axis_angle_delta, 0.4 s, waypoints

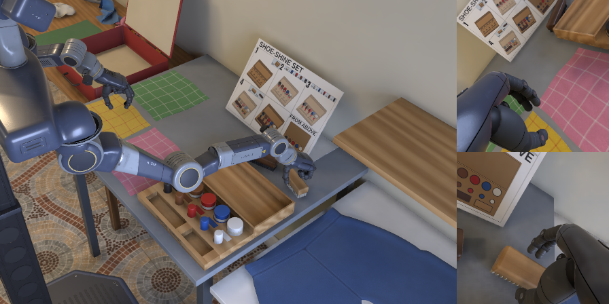R 743 -302 47, 0 0 -100, 98 -17 0, 54, tips 15 13 125, 24 81 125, 6 81 125, -10 40 66, -21 39 60. L 363 193 183, 0 -1 -100, -94 33 0, 35, tips 15 -22 125, 24 -71 125, 6 -72 126, -10 -40 66, -22 -39 60. Base. Camera -196 -1164 1290, 45 59 -67, 82 -58 4

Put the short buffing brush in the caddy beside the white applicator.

right position: 0.0 0.0 -0.8; rotation: -0.18 -0.98 0.03 0.1; thumb: 0.0 0.0 0.0; index: 0.0 0.0 0.0; middle: 0.0 0.0 0.0; ring: 0.0 0.0 0.0; little: 0.0 0.0 0.0
left position: 0.0 0.0 0.0; rotation: 0.02 1.00 0.01 0.1; gripper: 3.4; thumb: 0.0 0.0 0.0; middle: 0.0 0.0 0.0; ring: 0.0 0.0 0.0; little: 0.0 0.0 0.0
base: 0.0 0.0 0.0
